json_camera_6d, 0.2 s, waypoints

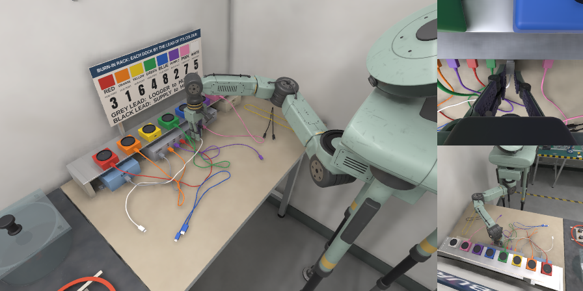R -93 -49 1090, 1 74 67, 65 -52 56, 15. Base. Camera 1582, -1 -74 -67
{"arm": {"position": [-0.093, -0.049, 1.090], "rotation": [-0.763, -0.426, 0.486, 0.646, -0.520, 0.559], "gripper": 0.015}, "base": [0.000, 0.000, 0.000]}

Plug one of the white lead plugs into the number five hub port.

{"arm": {"position": [-0.096, -0.051, 1.091], "rotation": [-0.768, -0.425, 0.480, 0.641, -0.520, 0.565], "gripper": 0.008}, "base": [0.000, 0.000, 0.000]}
